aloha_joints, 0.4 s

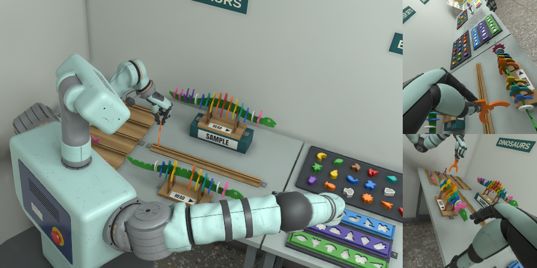R joints 95 58 -129 70 -149 -69 -69, 500 -235 172, -32 32 -89, 41 89 17, 81, tips 13 -10 103, 18 89 104, 3 90 105. L joints 32 35 0 117 101 -127 40, 454 229 242, -2 2 -100, -76 65 3, 0, tips 13 -33 105, 14 -45 106, 6 -37 56. Torso joints 311. Base. Camera -416 -812 1354, 54 53 -65, 74 -67 7
[0.559, 0.619, 0.003, 2.048, 1.763, -2.209, 0.701, 0.00, 0.013, -0.033, 0.105, 0.014, -0.045, 0.106, 0.006, -0.037, 0.056, 1.653, 1.015, -2.256, 1.224, -2.601, -1.203, -1.209, 1.00, 0.013, -0.010, 0.103, 0.018, 0.089, 0.104, 0.003, 0.090, 0.105, 0.311, 0.000, 0.000, 0.000]

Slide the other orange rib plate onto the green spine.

[0.654, 0.473, -0.133, 1.959, 1.787, -2.211, 0.534, 0.00, 0.014, -0.040, 0.103, 0.015, -0.037, 0.104, 0.006, -0.037, 0.056, 1.653, 1.015, -2.256, 1.225, -2.600, -1.203, -1.210, 1.00, 0.013, -0.010, 0.103, 0.018, 0.089, 0.104, 0.003, 0.090, 0.105, 0.311, 0.000, 0.000, 0.000]
